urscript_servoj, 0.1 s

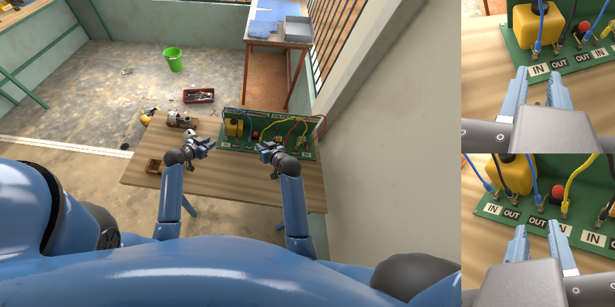R joints -12 -4 115 16 -57 -18, 556 -66 147, 73 38 -57, 47 -88 0, 26. L joints 8 -7 113 37 -58 -42, 552 170 136, 76 -40 -50, -47 -88 0, 26. Torso joints 697. Base. Camera 97 10 808, 51 7 -85, 14 -99 0
servoj([-0.2034, -0.0740, 2.0057, 0.2739, -1.0000, -0.3154]) # right
rq_move(186) # right
servoj([0.1477, -0.1309, 1.9803, 0.6508, -1.0097, -0.7351]) # left
rq_move(185) # left
set_torso([0.697])
set_base([0.000, 0.000, 0.0000])

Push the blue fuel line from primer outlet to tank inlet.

servoj([-0.1957, -0.0885, 2.0403, 0.2781, -1.0229, -0.3170]) # right
servoj([0.1655, -0.1444, 2.0127, 0.6581, -1.0357, -0.7377]) # left
set_base([0.000, 0.000, -0.0002])
